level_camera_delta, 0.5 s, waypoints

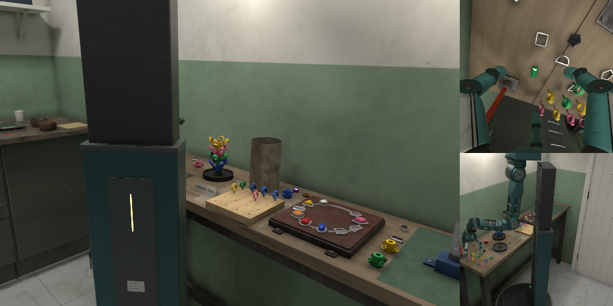R -275 353 1334, -4 100 2, -74 -2 -67, 112, tips 0 -65 153, 52 30 153, -59 34 151. Base. Camera 1254, 1 27 96, 100 -3 0

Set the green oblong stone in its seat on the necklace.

R511524501498503496474t500515499i481489492m503498501 B499500500
